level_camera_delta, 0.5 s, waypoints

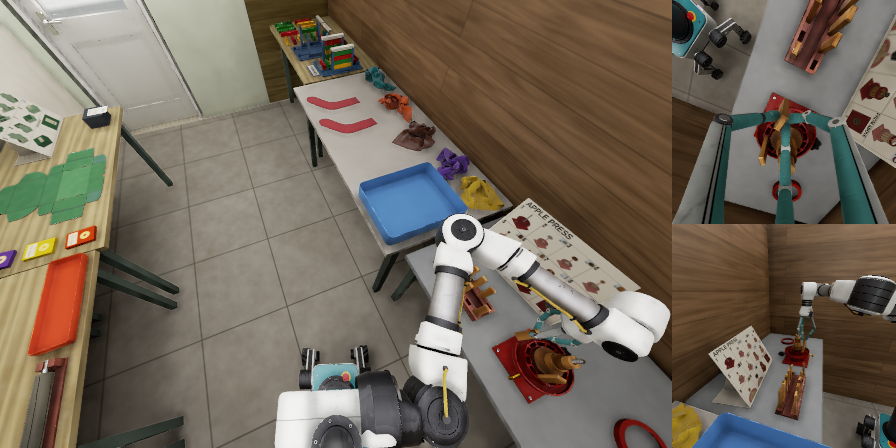R 625 823 102, 0 100 1, 96 0 29, 5, tips 0 -13 199, 4 6 197, -4 6 197. Base. Camera 1047, 0 85 52, 100 0 0

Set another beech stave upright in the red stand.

R539522403499491500501t500517494i485488493m515488493
